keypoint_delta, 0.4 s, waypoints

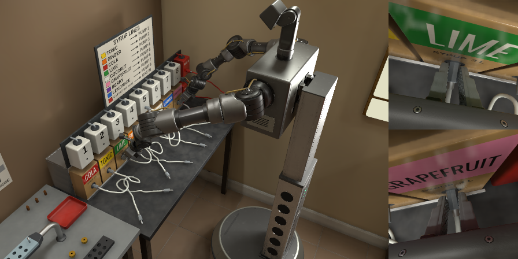R -67 1231 1832, -50 83 26, 47 1 88, 17. L -334 1231 1329, -53 80 28, 46 0 89, 17. Camera 1295, 1 62 78, 100 -1 0

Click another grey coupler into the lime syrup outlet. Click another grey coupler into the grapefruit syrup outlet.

R502499498494501487507501512 L503500499507501511494500487
